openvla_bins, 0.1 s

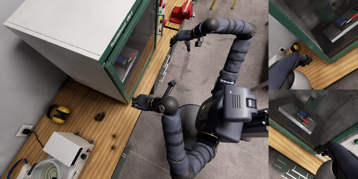R 294 -270 850, 11 35 93, -90 -37 25, 96, tips 15 -12 123, 21 106 124, 4 106 125, -13 107 122, -28 104 102. L 63 76 703, 11 34 93, 90 37 -25, 96, tips 15 12 123, 21 -106 124, 4 -106 125, -13 -107 122, -28 -104 102. Camera 1872, -11 -34 -93

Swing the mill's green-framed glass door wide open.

128 129 130 128 128 128 255 128 128 128 128 128 128 128 128 128 128 128 128 128 128 128 128 129 130 128 128 128 255 128 128 128 128 128 128 128 128 128 128 128 128 128 128 128
